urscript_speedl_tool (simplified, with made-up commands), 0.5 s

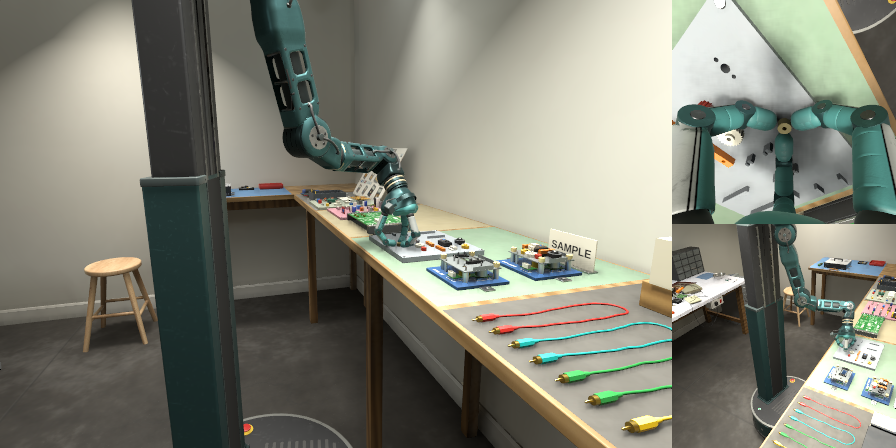R 168 277 1022, 1 100 0, -57 0 82, 17, tips 0 -17 136, 14 8 136, -15 9 136. Base. Camera 277, 0 20 98, 100 2 0

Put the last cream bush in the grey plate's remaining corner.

speedl(in_tool([0.000, 0.000, 0.002, 0.00, 0.00, 0.00]), a=5)
rq_move(242)
set_thumb([0.000, 0.010, 0.000])
set_index([-0.007, -0.005, -0.001])
set_middle([0.008, -0.004, 0.000])
set_base([0.000, 0.000, 0.000])
